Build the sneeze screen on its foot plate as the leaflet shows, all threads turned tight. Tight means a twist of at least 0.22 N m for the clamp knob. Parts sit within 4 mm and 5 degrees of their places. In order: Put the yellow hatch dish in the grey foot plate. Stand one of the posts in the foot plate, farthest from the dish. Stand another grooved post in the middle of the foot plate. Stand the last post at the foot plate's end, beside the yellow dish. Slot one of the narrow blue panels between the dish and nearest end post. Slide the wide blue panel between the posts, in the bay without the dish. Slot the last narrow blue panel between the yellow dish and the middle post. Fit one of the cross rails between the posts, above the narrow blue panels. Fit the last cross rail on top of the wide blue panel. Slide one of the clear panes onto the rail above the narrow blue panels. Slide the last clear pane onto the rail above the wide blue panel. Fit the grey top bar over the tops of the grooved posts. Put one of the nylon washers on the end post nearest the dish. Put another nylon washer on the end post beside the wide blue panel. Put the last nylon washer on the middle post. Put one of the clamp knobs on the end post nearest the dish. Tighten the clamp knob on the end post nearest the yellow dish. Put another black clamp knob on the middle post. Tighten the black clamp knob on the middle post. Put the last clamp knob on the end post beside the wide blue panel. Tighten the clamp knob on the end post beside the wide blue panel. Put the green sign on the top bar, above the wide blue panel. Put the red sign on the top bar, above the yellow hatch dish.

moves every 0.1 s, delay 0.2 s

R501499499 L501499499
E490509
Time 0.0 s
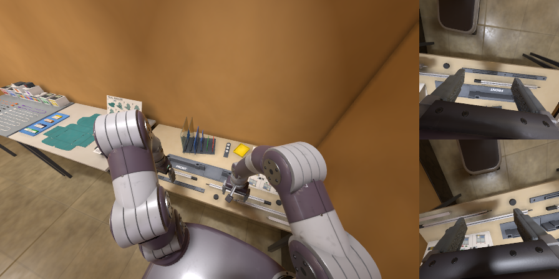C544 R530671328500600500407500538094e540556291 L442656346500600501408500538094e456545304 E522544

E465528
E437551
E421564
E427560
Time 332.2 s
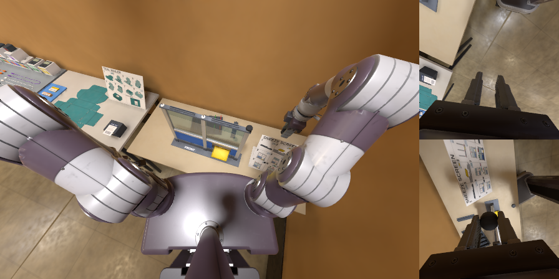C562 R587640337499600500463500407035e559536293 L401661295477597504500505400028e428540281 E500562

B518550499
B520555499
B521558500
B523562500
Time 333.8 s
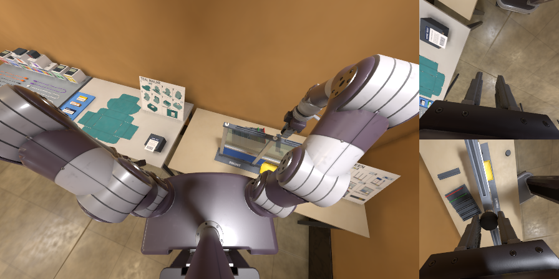C562 R588640336500600500463500407035e563536292 L402662294478597504500504400028e432540280 E500562

B502505500
hold
hold
hold
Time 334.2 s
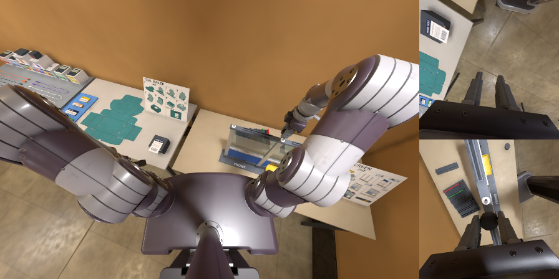C562 R589640336500600500463500407035e564536291 L403662294478597504500504400028e433539279 E500562

hold
hold
hold
hold
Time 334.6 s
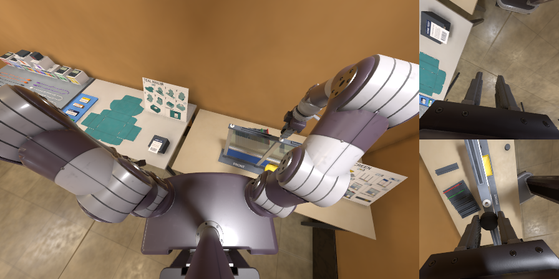C562 R588640337500600500463500407035e561536292 L401662294477597504500504400028e430540280 E500562

hold
hold
R498504501500499500500
R495508502500497500500
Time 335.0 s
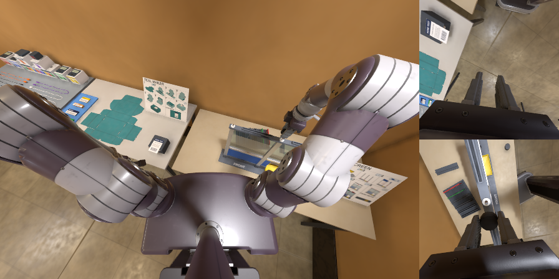C562 R588640336500600500463500407035e562536292 L402662294478597504500504400028e431540280 E500562

R495510503500497500500
R495509503500498500500
R497505501500498500500
hold
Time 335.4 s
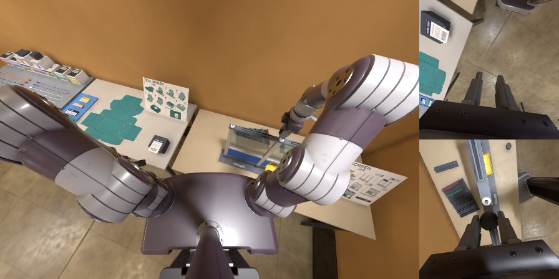C562 R587643338500600500465500406035e562538294 L402662294478597504500504400028e431540280 E500562

hold
hold
R506502498
R511505496
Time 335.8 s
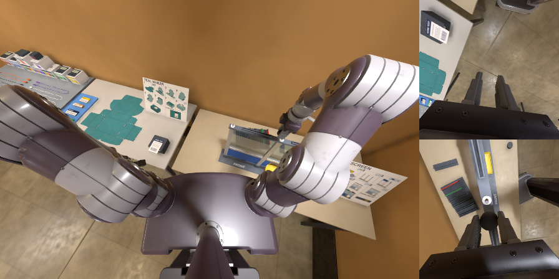C562 R586645338500600500467500406035e562538295 L402662294477597504500504400028e431540280 E500562

R514508495
R514509495
R510508496
R505506498
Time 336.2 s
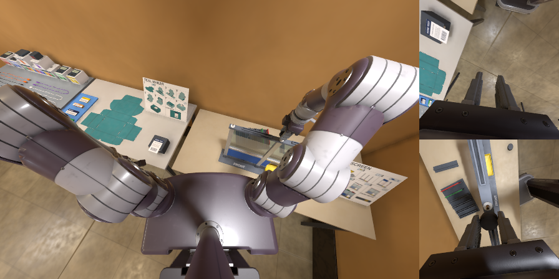C562 R590647337500600500467500406035e565539296 L402662294478597504500504400028e431540280 E500562

R501503499
hold
hold
hold
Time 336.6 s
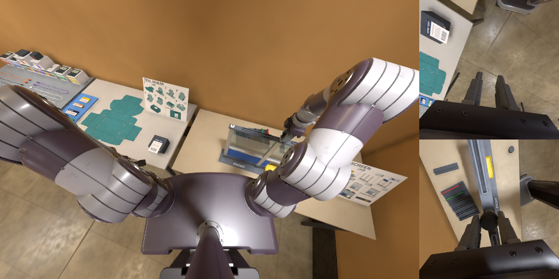C562 R593650336500600500467500406035e567541297 L402662294477597504500504400028e431540280 E500562

R499501499
R499502499500501500500
R499502500
R498502500
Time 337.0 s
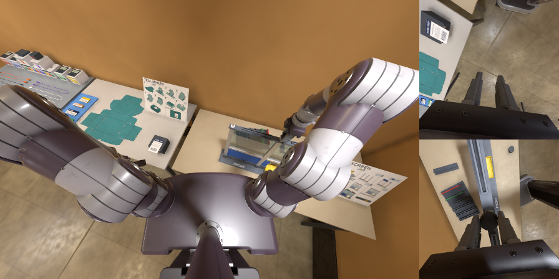C562 R592650336500600500467500406035e567541297 L402662294477597504500504400028e431540280 E500562

R498503500
R499503500
R499502500500500501500
R499502499
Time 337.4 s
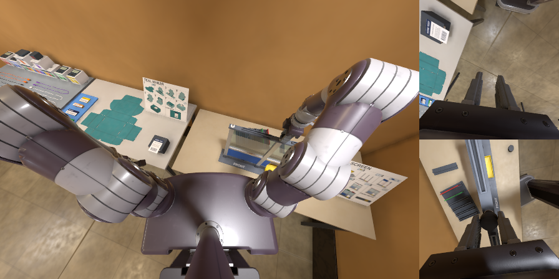C562 R592651336500600500466500406035e567542298 L402662294477597504500504400028e431540280 E500562

R500501499
hold
hold
hold
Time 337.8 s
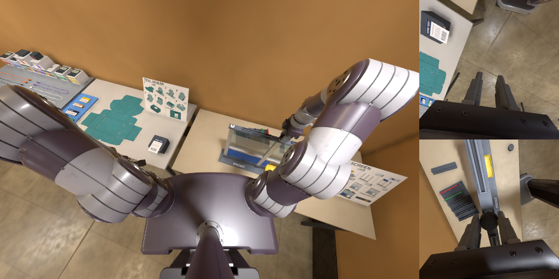C562 R592653336499600500466500406035e568542299 L402662294477597504500504400028e431540280 E500562

R500501499
R500502499
R500502500
R499503500500503500500
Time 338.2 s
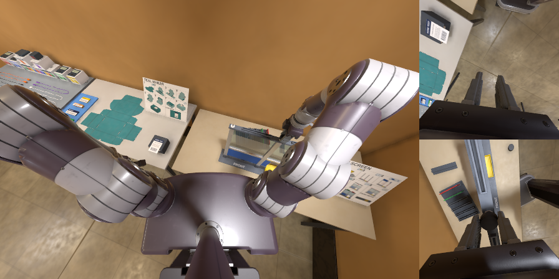C562 R592653336499600500466500406035e568542299 L402662294478597504500504400028e431540280 E500562

R499503499500522500500
R499503499500542499500
R500503500499550499500
R500503500499552500500
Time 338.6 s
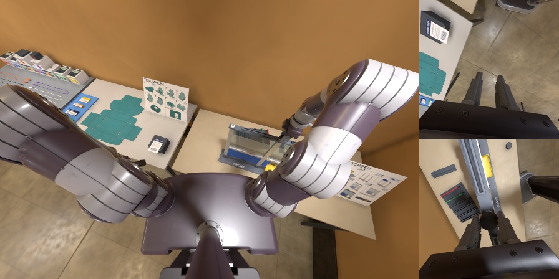C562 R592653336499600500454500411035e568543299 L402662295478597504500504400028e431540280 E500562

R499503500500552500500
R499503499500553500500
R500503499499553500500
R500503500499552500500
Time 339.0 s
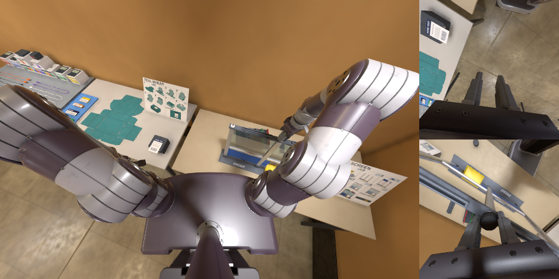C562 R592653336500600500405500468035e568542299 L402662294478597504500504400028e431540280 E500562

R500503500499552500500
R500503499499553500500
R500503499500553500500
R500503499499553500500
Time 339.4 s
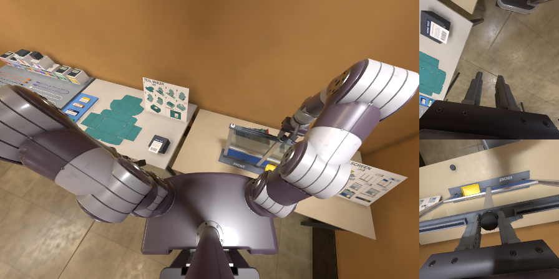C562 R592653336500600500410500545035e568543299 L402662294478597504500504400028e431540280 E500562

R500503499499553500500
R500502499499552500500
R500502499499553500500
R500502499499552500500
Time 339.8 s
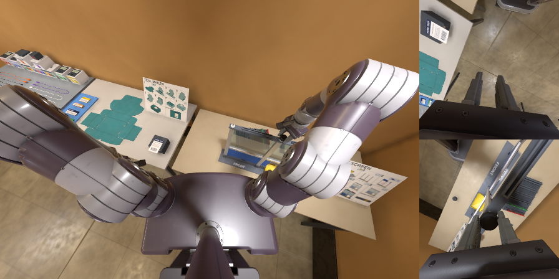C562 R592653336499600500460500592035e568543299 L402662294478597504500504400028e431540280 E500562

R500502499499552500500
R500502499499552500500
R500502499499553500500
R500502499499552500500
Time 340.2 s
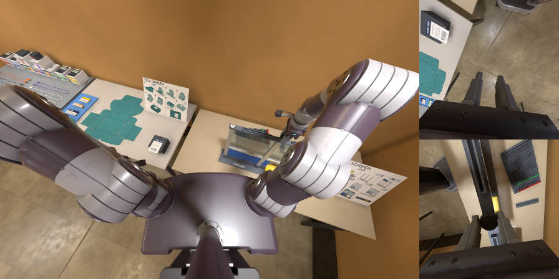C562 R592653336499600501537500593035e568542299 L402662294478597504500504400028e431540280 E500562

R500502499499552500500
R500502499499553500500
R500502499499552501500
R500502499499549501500
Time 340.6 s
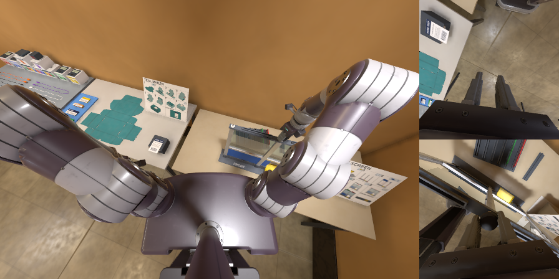C562 R592653336500600501595500530035e568542299 L402662294478597504500504400028e431540280 E500562

R499502499499531500500
hold
hold
hold
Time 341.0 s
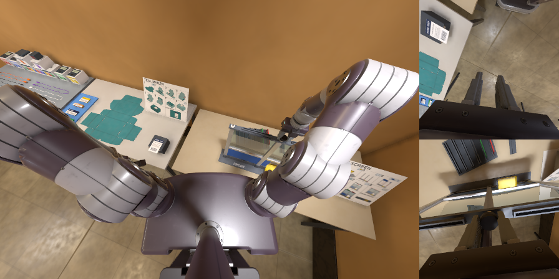C562 R592653336500600500594500466035e568543299 L402662294478597504500504400028e431540280 E500562

R500502498500499501510
R500503497500494501509
R500503498500475500500
R501500499500456500500
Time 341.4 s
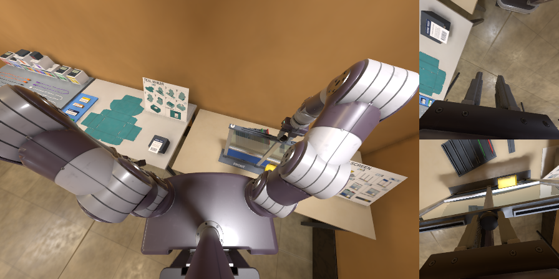C562 R592653336499600500594501466037e568543299 L402662294478597504500504400028e431540280 E500562

R500499499500448500500
R500499499501446500500
R500499499501445501500
R500500499500446501500
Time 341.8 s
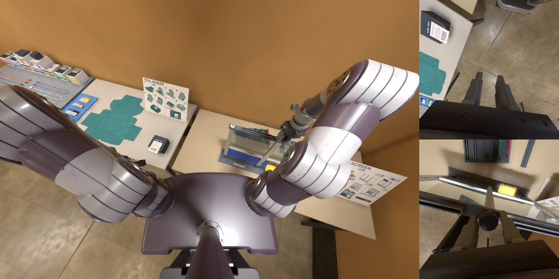C562 R592654336500600500598500521044e568543299 L402662294477597504500504400028e431540280 E500562

R500500500500447500500
R500500500501446500500
R500499499501446500500
R499499499500446500500
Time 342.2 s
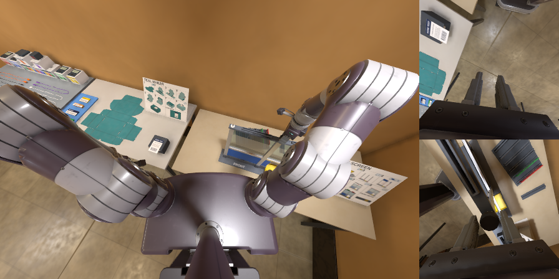C562 R592654336499600500551501586044e568543299 L402662294477597504500504400028e431540280 E500562

R499499499500445500500
R500500499500446501500
R500500499500447501500
R500499500501446500500
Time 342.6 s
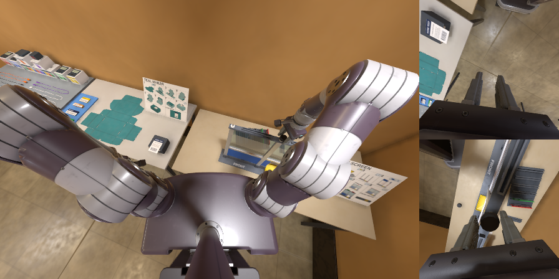C562 R592654336500600500471500596044e568543299 L402662294477597504500504400028e431540280 E500562

R500499500501446500500
R500500499500446500500
R500500499500446500500
R500499499500446500500
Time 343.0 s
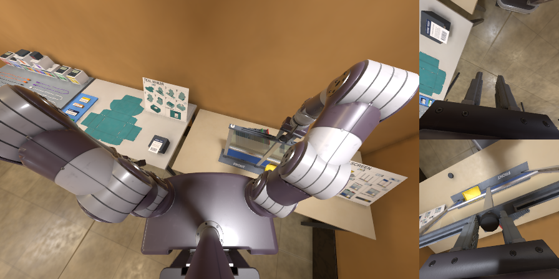C562 R592654336499600500410499544044e568543299 L402662294477597504500504400028e431540280 E500562

R500499499500446500500
R500499499501446501500
R500500500501446501500
R500500500501446500500
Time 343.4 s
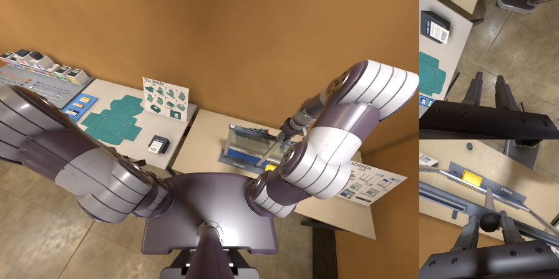C562 R592654336500600500407500464044e568543299 L402662294477597504500504400028e431540280 E500562

R500499499500447500500
R500499499500446500500
R500499499501446500500
R500499499501447500500
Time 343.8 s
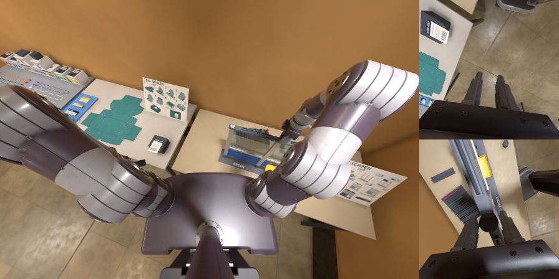C562 R592654336499600500462499407044e568543299 L402662294477597504500504400028e431540280 E500562

R500499499501446500500
R500500500501450500486
R500500500500470500500
R500499499500496500500
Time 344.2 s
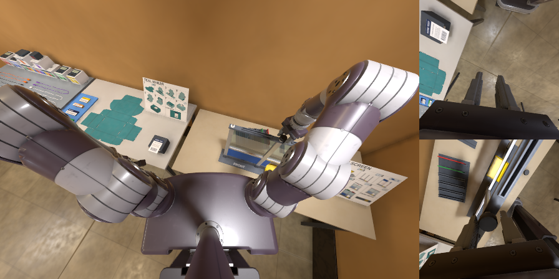C562 R592654336500600500542500409044e568543299 L402662294477597504500504400028e431540280 E500562

R500499499500524500500
R500499499500545500500
R500499499499552500494
R500499499499554500500
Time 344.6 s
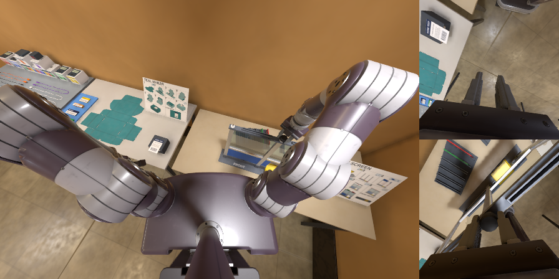C562 R592654336500600500558500419035e568543299 L402662294478597504500504400028e431540280 E500562

R500499499499554500500
R500499498499554499500
R500499498499554499500
R500499499499554500500
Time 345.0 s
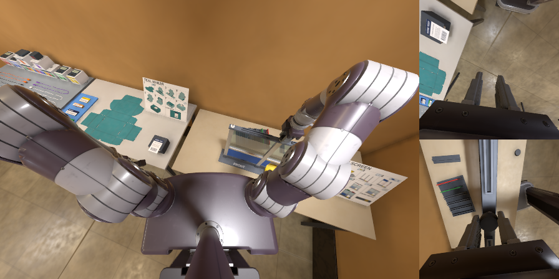C562 R592654336499600500484500401035e568543299 L402662294477597504500504400028e431540280 E500562

R500499499499554500500
R500499499499554500500
R500499499500555500500
R500499499500554500500
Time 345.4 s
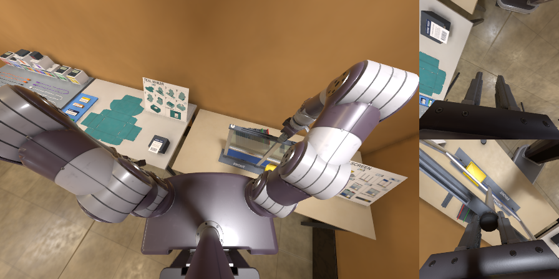C562 R592654336500600500412500453035e568543299 L402662294477597504500504400028e431540280 E500562

R500499499500554500500
R500499499499554500500
R500499499499554500500
R500499499500554499500
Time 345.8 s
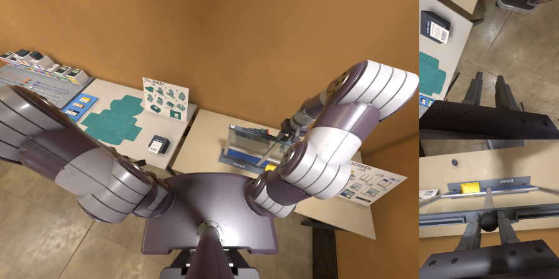C562 R592654336500600500406499533035e568543299 L402662294477597504500504400028e431540280 E500562

R500499498499554499500
R500499498499554500500
R500499499499554500500
R500499499499554499500
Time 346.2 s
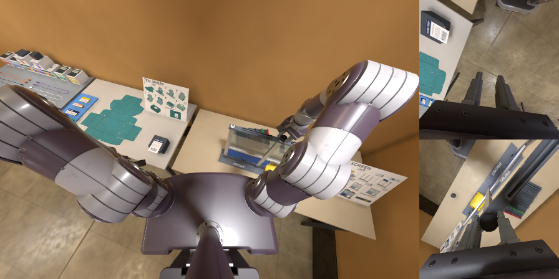C562 R592654336499600500461500592035e568543299 L402662294477597504500504400028e431540280 E500562

R500499498499554499500
R500499498499554500500
R500499499499554500500
R500499499499555500500
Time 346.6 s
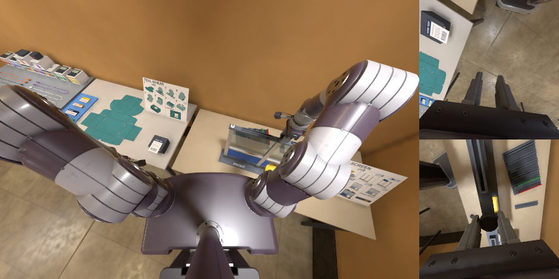C562 R592654336500600500540500592035e568543299 L402662294477597504500504400028e431540280 E500562

R500499499499554500500
R500498498500553500500
R500498498500554500500
R500498499499550500500
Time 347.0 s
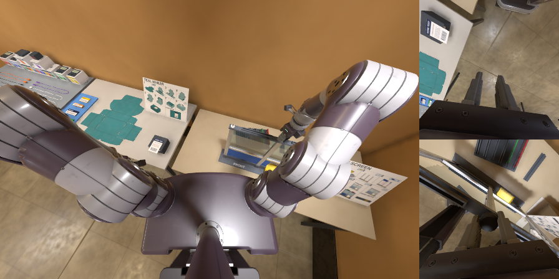C562 R592654336500600500594500533035e568543299 L402662294477597504500504400028e431540280 E500562

R500498499499532500500
hold
hold
hold
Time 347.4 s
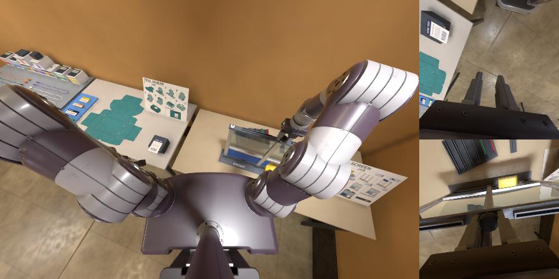C562 R592654336499600500594501466035e568543299 L402662294477597504500504400028e431540280 E500562

hold
hold
R500497498
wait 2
R500498498500499500510
R500498498500493500500
R500499498500475500500
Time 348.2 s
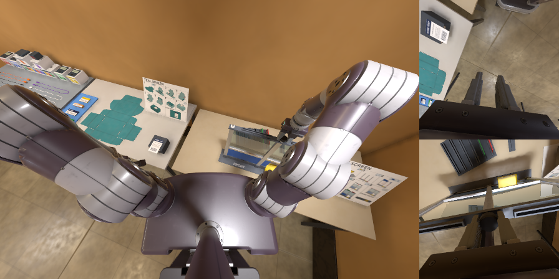C562 R592654335499600500594501465036e568543299 L402662294477597504500504400028e431540280 E500562

R500500499501456500500
R500500500501447500500
R500500500500446500500
R500499499500447500500
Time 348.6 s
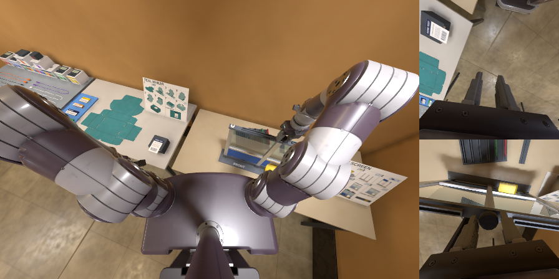C562 R592654335499600500599501512045e568543299 L402662294477597504500504400028e431540280 E500562

R500499499501447501500
R500499499501445501500
R500499499500446500500
R500500499500446500500
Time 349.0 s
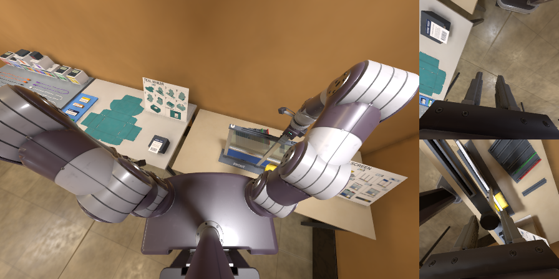C562 R592654335499600500559500581045e568543299 L402662294477597504500504400028e431540280 E500562

R499500500500446501500
R500499500501446501500
R500499500501446500500
R500499499500446500500
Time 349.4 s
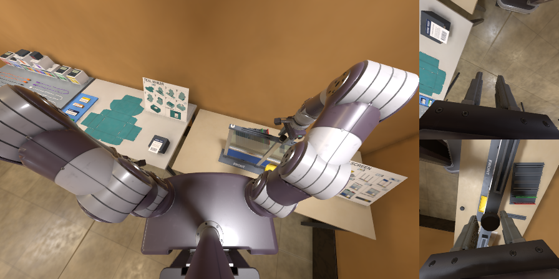C562 R592654335499600500481500598045e568543299 L402662294477597504500504400028e431540280 E500562

R500499499500446500500
R500500499501446500500
R500500499501446500500
R500499499500446500500
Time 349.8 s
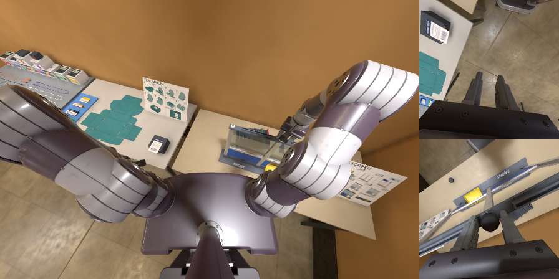C562 R592654335500600500415500553045e568543299 L402662294477597504500504400028e431540280 E500562

R500499499500446500500
R500499500500446501500
R500499499500447501500
R500500499501446500500
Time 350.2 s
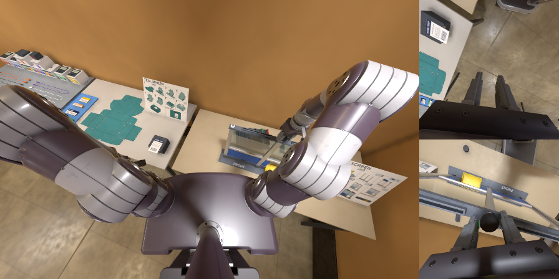C562 R592654335499600500404500473045e568543299 L402662294477597504500504400028e431540280 E500562

R499500499501446500500
R499499499501446500500
R500499500500446500500
R500499500500447500500
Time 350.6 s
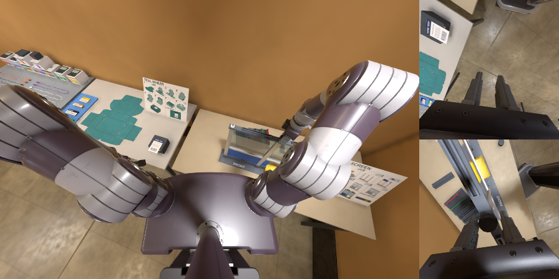C562 R592654335499600500454500411045e568543299 L402662294477597504500504400028e431540280 E500562

R500499500501446500500
R500500499501446500500
R500500499501450500486
R500499499500471501500
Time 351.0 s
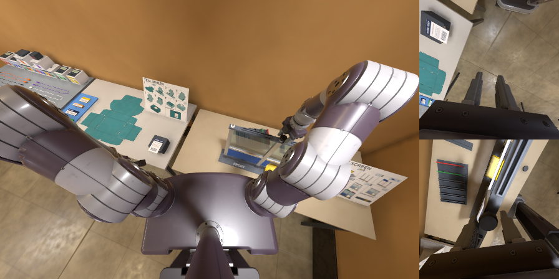C562 R592654335500600500534500406045e568543299 L402662294477597504500504400028e431540280 E500562

R500499499500497500500
R501499499500524500500
R501499499500544500500
R501499499500553500494
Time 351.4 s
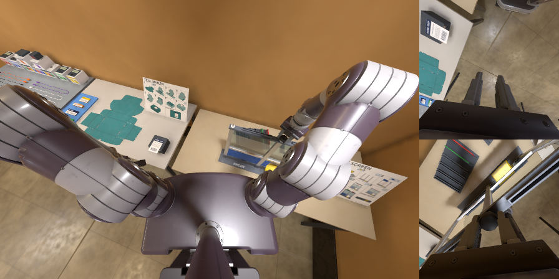C562 R592654335500600500558500419035e568543299 L402662294478597504500504400028e431540280 E500562

R501499498499555499500
R501499498499555499500
R501499499499554500500
R501499498499554500500
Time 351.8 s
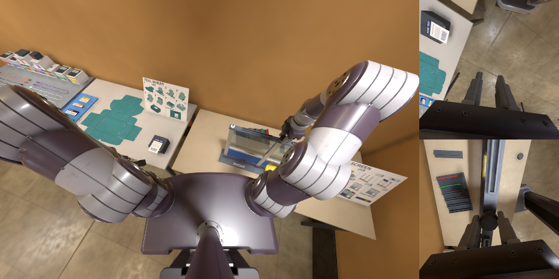C562 R592654335499600500484500401035e568543299 L402662294478597504500504400028e431540280 E500562

R501499498499554500500
R501499498499555500500
R501499498499555500500
R500499498499554500500
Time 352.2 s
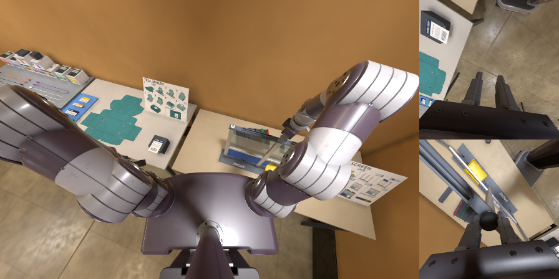C562 R592654335499600501423500436035e568543298 L402662294478597504500504400028e431540280 E500562

R500499498499555500500
R501499498499554500500
R501499499499554500500
R500499499499554500500
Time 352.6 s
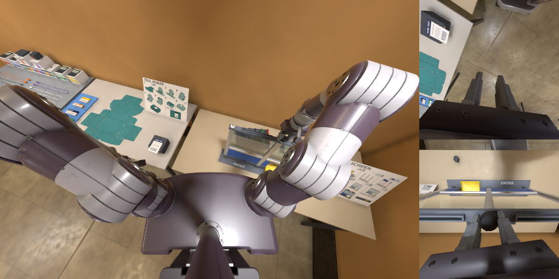C562 R592654335499600500403499524035e568543299 L402662294478597504500504400028e431540280 E500562

R500498498500554499500
R500498498499554499500
R500498499499554499500
R500498499499555499500
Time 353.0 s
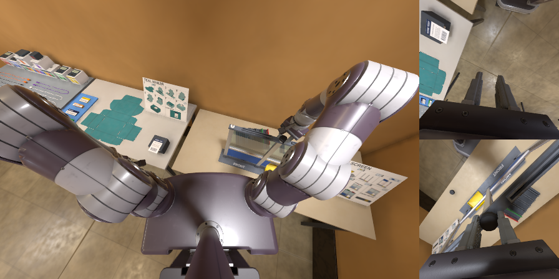C562 R592654335499600500452499587035e568543299 L402662294477597504500504400028e431540280 E500562

R500498499499554500500
R500498498499554500500
R500498498499554499500
R500498499499555499500
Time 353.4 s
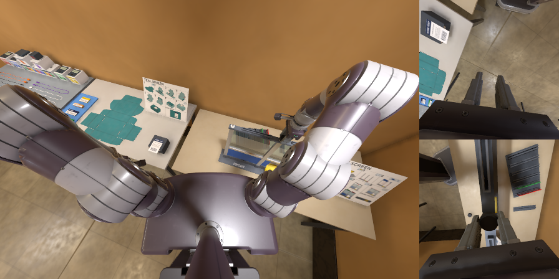C562 R592654335499600500531500595035e568543299 L402662294477597504500504400028e431540280 E500562

R500498499500554500500
R500498499500554500500
R500498499500554499500
R500498499499554499500
